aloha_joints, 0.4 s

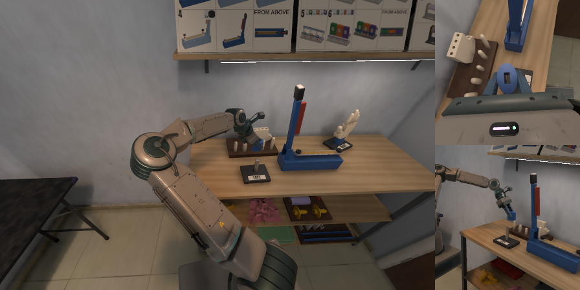R joints -46 61 -87 109 -138 -45 34, 536 -204 190, 7 -61 -79, -99 -11 0, 37. Torso joints 545. Base. Camera 5 130 704, 73 -18 -66, -24 -97 0
[-0.806, 1.060, -1.526, 1.907, -2.405, -0.790, 0.596, 0.34, 0.545, 0.000, 0.000, 0.000]

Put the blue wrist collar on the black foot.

[-0.778, 1.124, -1.538, 1.919, -2.391, -0.933, 0.765, 0.00, 0.545, 0.000, 0.000, 0.000]
